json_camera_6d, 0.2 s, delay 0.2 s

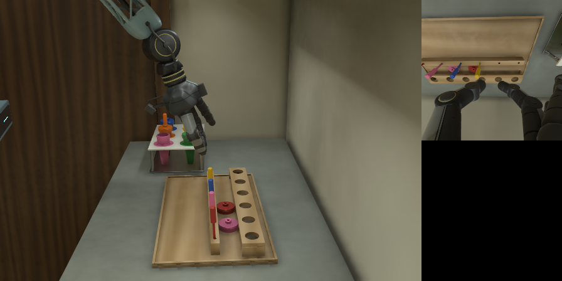R -26 8 1186, 36 88 30, 4 -34 94, 25, tips 0 -25 176, 30 125 157, 0 23 178, -30 125 157. Camera 570, -2 -94 -33
{"arm": {"position": [-0.026, 0.008, 1.186], "rotation": [-0.933, 0.325, 0.154, 0.038, -0.335, 0.941], "gripper": 0.025, "thumb": [0.000, -0.025, 0.176], "index": [0.030, 0.125, 0.157], "middle": [0.000, 0.023, 0.178], "ring": [-0.030, 0.125, 0.157]}}

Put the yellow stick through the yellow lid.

{"arm": {"position": [-0.007, 0.042, 1.152], "rotation": [-0.924, 0.310, 0.224, 0.116, -0.329, 0.937], "gripper": 0.025, "thumb": [0.000, -0.025, 0.176], "index": [0.030, 0.125, 0.157], "middle": [0.000, 0.023, 0.178], "ring": [-0.030, 0.125, 0.157]}}
